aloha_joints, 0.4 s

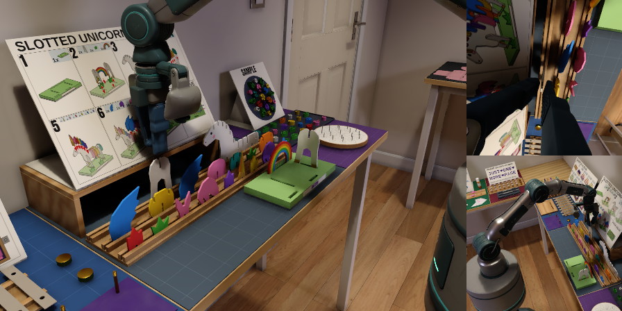R joints -4 55 67 0 58 -66, 728 49 142, 0 0 -100, -94 34 0, 10. Torso joints 209. Base. Camera 245 666 471, 40 -82 -41, -90 -45 0
[-0.071, 0.955, 1.163, -0.005, 1.018, -1.154, 0.11, 0.209, 0.000, 0.000, 0.000]

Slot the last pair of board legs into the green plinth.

[-0.068, 0.962, 1.160, 0.005, 1.013, -1.317, 0.11, 0.209, 0.000, 0.000, 0.000]
